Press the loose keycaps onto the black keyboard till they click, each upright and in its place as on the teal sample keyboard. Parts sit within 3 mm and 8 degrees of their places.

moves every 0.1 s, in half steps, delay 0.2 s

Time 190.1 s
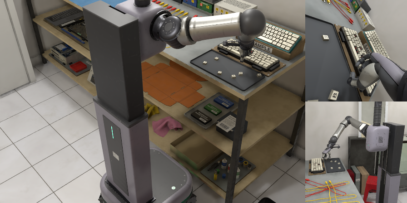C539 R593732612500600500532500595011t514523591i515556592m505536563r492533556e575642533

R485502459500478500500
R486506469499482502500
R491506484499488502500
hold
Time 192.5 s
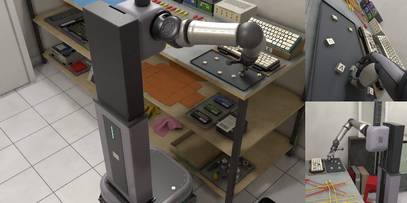C539 R591743600500600500511500599005t515526590i515551591m505536560r492533553e572650523

Ri501493497r500500498
hold
Rm500500498r500501498
R497496501
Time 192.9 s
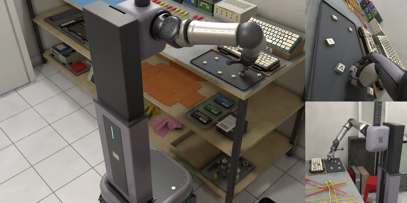C539 R591742600500600500511500599005t515526591i515551592m505536556r492534550e572650523

R497490501
R497476501m500501498r500501499
R499464504500502500500e487496483
R501456509498514499500e492464504
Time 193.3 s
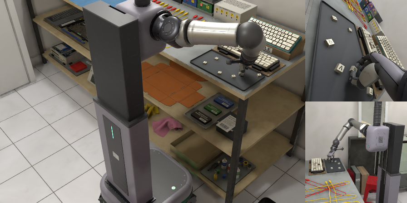C539 R590742600500600500511500599005t514526591i515551592m505536554r492535548e572650523

R503456516498526499500e497442525
R501458522499536502500m500501500r500501499e497464514
R501472532499552502500
R507484539500570500500
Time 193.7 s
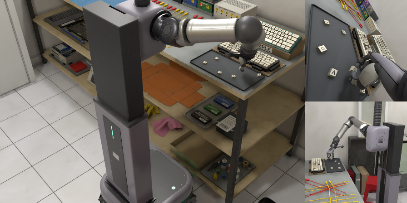C539 R591734601501600499521501598006t514526591i515551592m505537553r492535548e571644523

R515494541501584498500
R520496550501598496500
R516496561501608496500
R515496571503616497500
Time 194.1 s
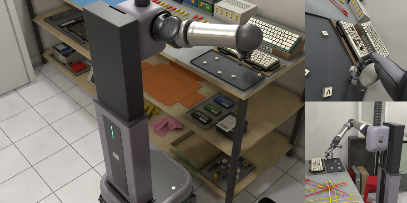C539 R592732607499600498559502581006t514526591i515551592m505538553r492536547e572651522

R514496573503620497500
R513498569503622497500
R512498566501624498500
R512498566501624498500
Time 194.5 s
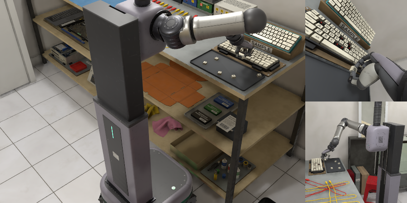C539 R595732619500600499597501524006t514526591i515551592m505538553r492536547e580648546

R512498566501620498500e485532641
R510498561501608498500e479538616
R508500550501590498500e479544594
R505502534501564498500
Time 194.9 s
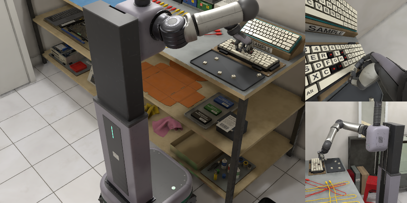C539 R598732631500600500587500451006t514526591i515551592m505538553r492536547e580650574

R501506520500540500500
R501506509
hold
R499500502501502498500
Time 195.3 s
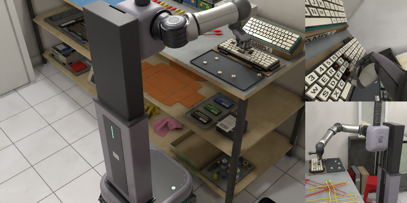C539 R599733637500600500563500422006t514526591i515551592m505538553r492536547e577657587

hold
hold
hold
R498506499500506500500
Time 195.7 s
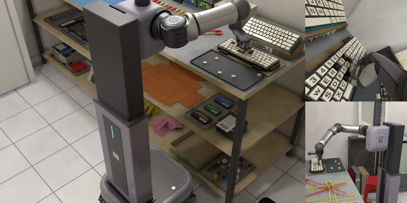C539 R599733637500600500561500421006t514526591i515551592m505538553r492536547e576657588

R498512499500512500500
R498516499
R498514499
R498510499
Rt501505498i501495497
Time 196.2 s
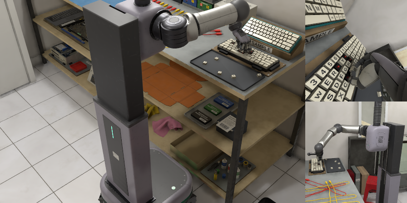C539 R599735637500600500557500418006t514526591i515551592m505538553r492536547e576659589

Rt500502499i500498499
R497500501t500499500i500501500
Rt500498500i500502500
Rt500496500i500504500
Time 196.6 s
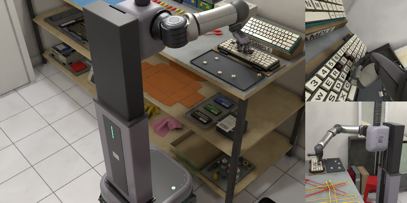C539 R599736637500600500557500418006t515526591i515551592m505538553r492536547e576660590

Rt500497500
Rt500499500
Rt500501500i499502501
hold
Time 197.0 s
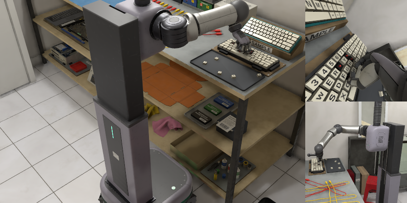C539 R599737637500600500557500418011t515523591i515553592m505538553r492536547e576660590

hold
R496492501
R496486501t500504500i500496500m500498510r500497509
R496486501500502500500t500505500i501494500
Rm500499508
Rt500503500i501496500
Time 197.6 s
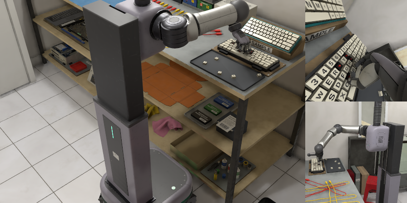C539 R599736637500600500557500418009t515524591i514554592m505537554r492535548e576659590

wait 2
Rt500503500
Rt500500499i500498499m500500499r500501499
Rt500501500i500500499m500501500r500501500
Rt500501500
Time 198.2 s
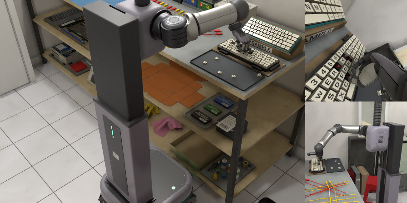C539 R599735637500600500556500417000t515530591i516548592m505536562r492533556e576659590

Rm500500501
hold
R498500499
R498502499
hold
R497502501
R497502501
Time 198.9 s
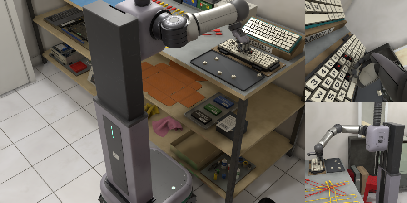C539 R599735637500600500556500417000t515531591i516548591m505537563r492534556e576659590

R497506501
R498512499
R497518501
R496524501
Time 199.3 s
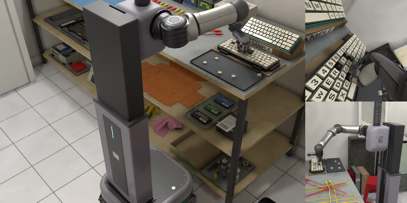C539 R599736637500600500556500417000t515531591i516548591m505537563r492534556e576659590

R496530501
R498534499t500500501m500500498r500500499
Rr500500498
R498532499m500500497
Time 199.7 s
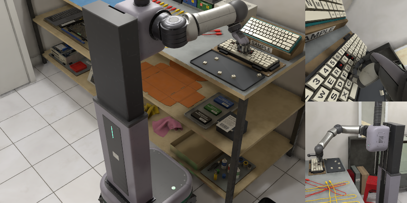C539 R599737637501600500556500417000t515532589i516547589m505537563r492534556e575660591

Rr500500498
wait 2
R498514499t500499502i499500503
R498498499t500496503i499503503m500500501r500500501e503500491
R498484499t500492503i499507503m500500502r500499502
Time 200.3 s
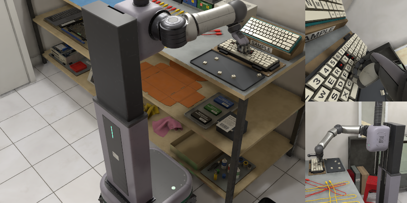C539 R599737638502600501556499417000t515532588i516548588m505537560r492534553e575661591

R496472494t500491502i499509502
R487466472500508500500t500492501i499508502m500500502r500500502
R474468444500518500500t500496500i499503500
R458480404500530500500t500499500e528480423
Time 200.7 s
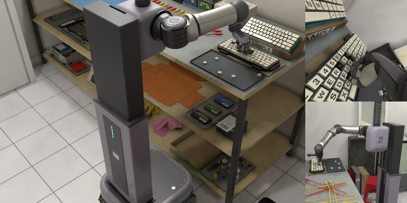C539 R599736637500600500557500417006t515526590i515553591m505537561r492534555e576659590

R449490384500538500500
R456494399499534502500
R467498433499522502500
R480498461499514502500
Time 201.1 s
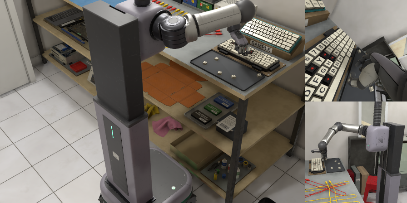C539 R593732623501600500543500410011t514523590i514556591m505536562r492534556e580655578

R479502475499508502500e500484489
R471506479499504504500e479428529
R480500472497508501500e453380564
R493494466499514497500e449384560
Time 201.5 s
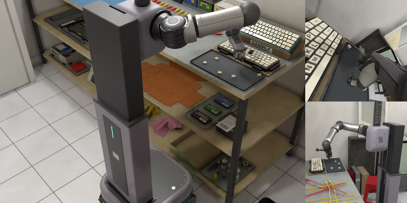C539 R589732614500600500533500406011t514523590i514556591m505536562r492534556e581653570

R498490463499516496500e460420534
R493496466501512498500e470448519
R486498461500512500500e469454521
R475498444500518500500e456444527
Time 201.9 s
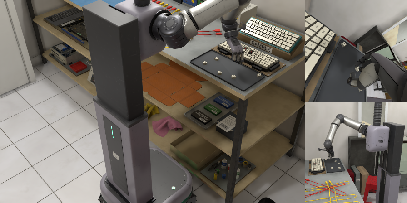C539 R586732608500600500527500404011t514523590i514556591m505536562r492534556e574635579

R469498433500524500500e452444527
R472500441498520499500e461460524
R483504460498514499500e476478519
R492506482e486492516
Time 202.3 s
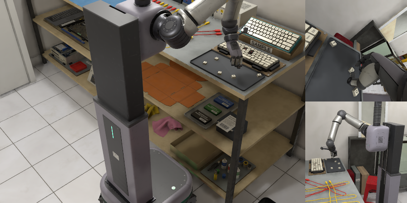C539 R583732599500600500517500401011t514523590i514556591m505536562r492534556e567626583

R496504494e488496515
Re492498510
hold
hold
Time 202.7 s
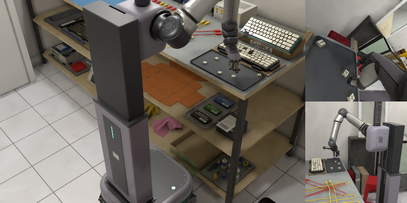C539 R581733594500600500511500401011t514523590i514556591m505536562r492534556e563623586

R497522501e499514521
R497544501e496526541
R497552503e492532552
R497542503e489528547
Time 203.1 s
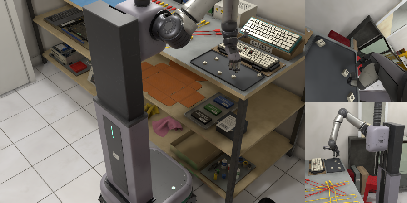C539 R581733594500600500511500401011t514523590i514556591m505536562r492534556e563624588

R497528501e487518536
R496516499t500504500i500496500e489510524
R498506499t500505500e493504512
Ri500495500e496500505
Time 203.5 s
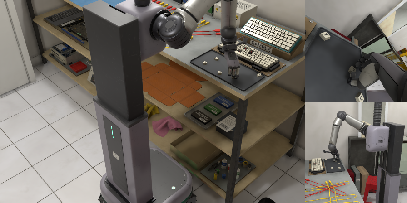C539 R581742594500600499511500401011t514523590i514556591m505536562r492534556e561629596

Ri500497500
Rt500497500i500499500
Rt500499499i500498499m500500499r500500499
Rt501502498i501496498m500500497r500500497
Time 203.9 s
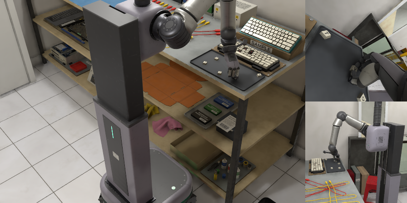C539 R581742594500600500511500401005t514527591i515552592m505536562r492534556e560629598

Rt501506497i501494497
Rm500500497
Rt500506498i501494498m500500497r500500498
Rr500500498
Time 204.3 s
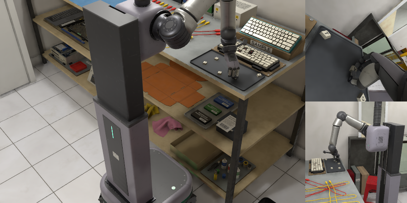C539 R581742594500600500511500401005t515526590i515551591m506537560r492534553e560629598

Rm500500497r500500498
Rr500500498
hold
Ri501494497m500500498r500500498
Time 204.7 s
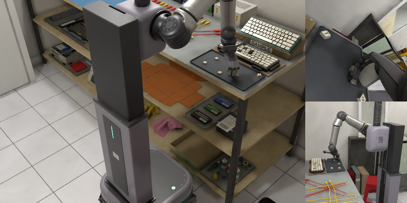C539 R581742594500600500511500401005t515526590i515551591m506537556r492534551e560629598

R497496501502500501500
R497490501e490490505
R498476499m500501498r500501498e478478509
R499462502500496500500e466468511
R503448514500480500500e450460516
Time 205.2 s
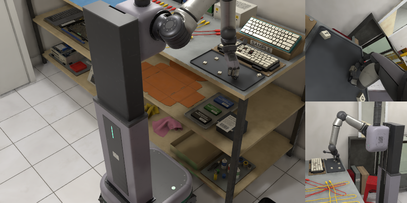C539 R581742594500600500511500401005t515526590i515551591m506537554r492534549e560629598

R510444531500458500500e440458519
R517458553500432500500e440470525
R524478570500410500500e444486531
R526492580501396498500e449496535
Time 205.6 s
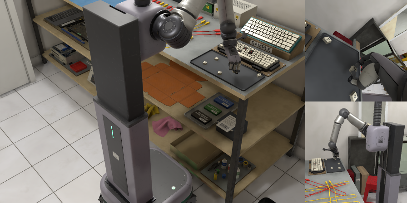C539 R581734596499600501522501402005t515526590i515551591m506538553r492535547e552622600

R527498584501392498500e461498526
R527498584500392500500e487498508
R527500584500392500500e507498492
R528500582500392500500e526498480
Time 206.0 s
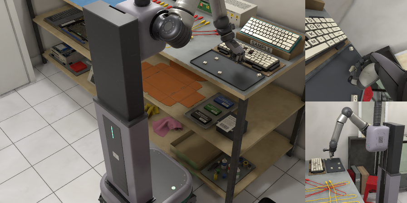C539 R586731610500600500573500431005t515526590i515551591m506538553r492535547e543620605

R528500582502392501500e550500463
R529498585503392499500e562506452
R530498583504394499500e568512446
R525500573503404499500e572518441
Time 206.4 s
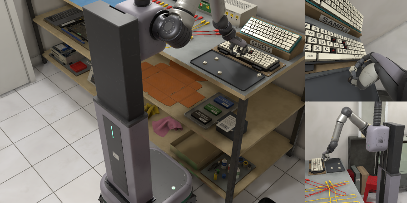C539 R591732624499600499600501491005t515526590i515551591m506538553r492535547e546620603

R521500561502420501500e570522440
R515502541503446499500
R510506525503468499500
R504506512503484499500
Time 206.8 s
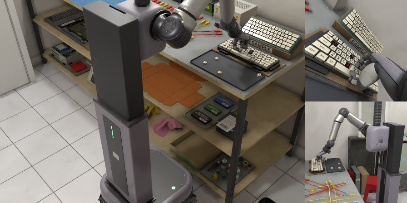C539 R595732638500600499587501549005t515526590i515551591m506538553r492535547e558623594

hold
hold
hold
R498508499
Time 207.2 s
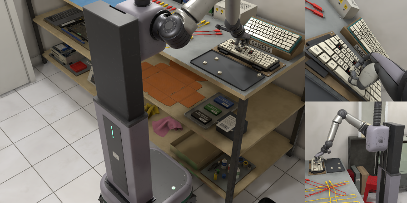C539 R597733641500600500579500562005t515526590i515551591m506538553r492535547e563626590

R498516499
R498518499
R498514499
R497508501
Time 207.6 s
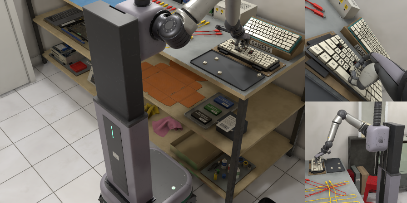C539 R597734641500600501579500562005t515526590i515551591m506538553r492535547e564627590

R496506501t500505498i501496498r500501500
Rt500502499i500498499
Rt500499500i500501500r500499500
Rt500497500i500502500r500499500
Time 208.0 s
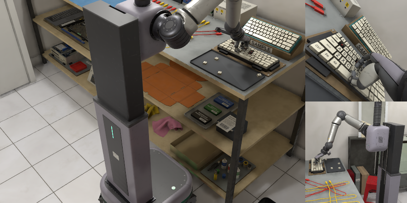C539 R597736641500600501579500562005t515526590i515551591m506538553r492535547e566629590

Ri500503500
hold
R498498499498498499500t500499500
Rt500501500
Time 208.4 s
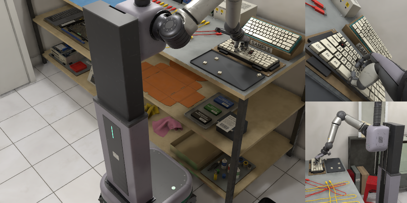C539 R597737641500600501579500562008t514524590i515552591m506538553r492535547e566629590

Rt500501500
R499498502500500500500
hold
Ri499501500m500499502r500500502
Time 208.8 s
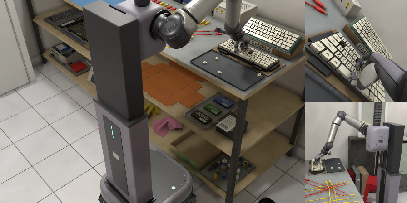C539 R597737641500600500578500562009t514524590i515554591m506538553r492535547e565629590

Rm500499506r500499505
R496492499m500498506
R496486499t500504500i500496500m500500508r500499506
R496486499t500505500
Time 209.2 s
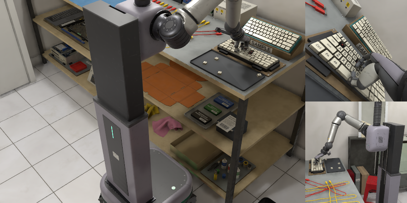C539 R597737641500600500578500562008t514524590i515554591m506537555r492535549e565629590

Ri500495500r500500503
Ri500496500
hold
Ri500498500
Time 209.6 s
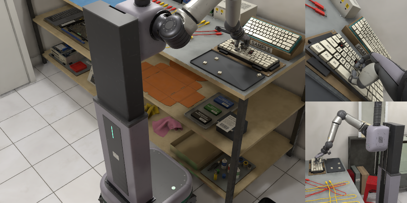C539 R596735641500600500578500562003t514529590i515551592m506536562r492533555e565627589

Rt500498500
Rt500499499i500498499m500500499r500500499
Rt500502500i500499500m499500500r500500501
Rt500502500m500500499r500500499
Ri500499500m500500499
Rt500501500i500501500m500500501r500500501
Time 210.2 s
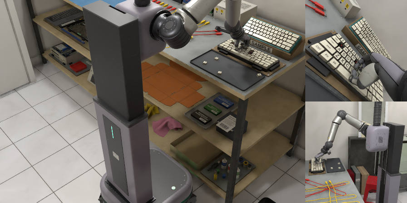C539 R596735641500600500578500562000t514529590i515547591m505537562r492534555e565627589

Ri500501500m500500501r500500501
R497500501
hold
R497502501
Ri500499500
R498502499
R498502499
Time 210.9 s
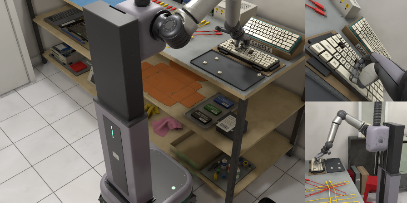C539 R596735641500600500578500562000t515531590i515548592m505536562r492534556e565627590

R498508499
R497514501
R497520501
R496524499i500501501
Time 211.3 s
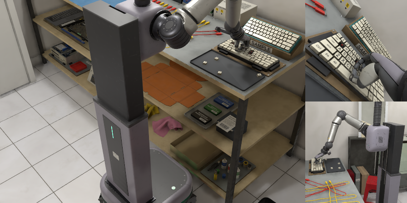C539 R597736641500600500578500562000t515531590i516547592m505536562r492534556e565628589

R494530498t500499501
R496536499t501500501i500500501m500500499r500500499
R496534499m500500498r500500498
hold
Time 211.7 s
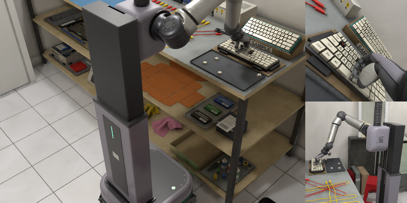C539 R597737641501600501578499562000t514531589i516547590m505536562r492534556e567630589

Rm500500498r500500498
hold
hold
R496514499t500499503i499500503
R496498499t500496503i499504503m500500501r500500501
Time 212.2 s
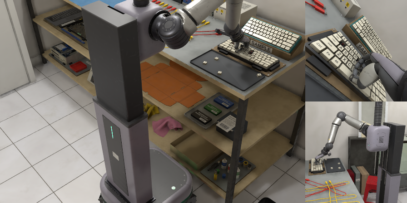C539 R597738641501600502579498562000t514531587i516547588m506537560r492534553e567631589

R496484499497500503500t500493503i498508503m500500502r500500502
R491472497497504501500t500492502i498509502
R469466491500522500500t500493501i499508501m500500502r500500502
R438468482500546500500t500497500i499503500e443454535
